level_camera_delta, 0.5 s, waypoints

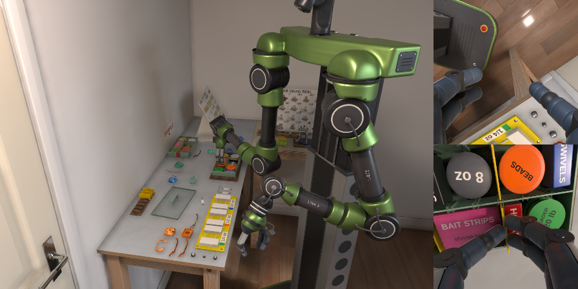R 16 835 1580, -3 99 -10, -23 -10 -97, 0, tips 0 -8 144, 12 6 146, -12 7 146. L 116 796 863, 0 100 0, -83 0 -56, 52, tips 0 35 145, 12 -34 147, -12 -34 147. Base. Camera 893, 0 42 91, 100 1 0

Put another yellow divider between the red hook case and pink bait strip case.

R500500500500500500504t500496500i500503500m500503500 L500500500500500500501t500500500i500500500m500500500 B500500500
